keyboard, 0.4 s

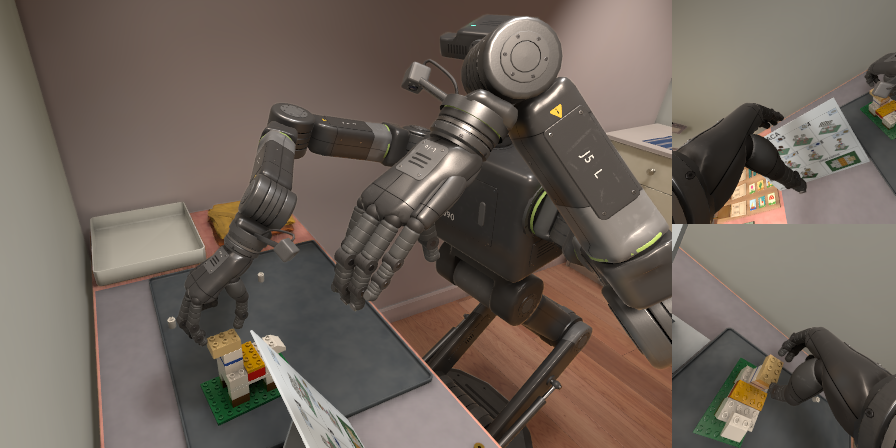R -177 500 546, 1 100 -1, -85 0 -53, 45, tips 16 16 124, 24 77 125, 6 75 125, -10 40 65, -22 39 59. L 62 260 380, 0 100 0, 84 0 54, 96, tips 15 12 123, 21 -106 124, 4 -106 125, -13 -107 122, -28 -104 102. Base. Camera 656, 1 48 88, 100 -2 0

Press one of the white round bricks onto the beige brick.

R> a58 f1 w66 x5 index 0 -3 1 middle 0 -3 1
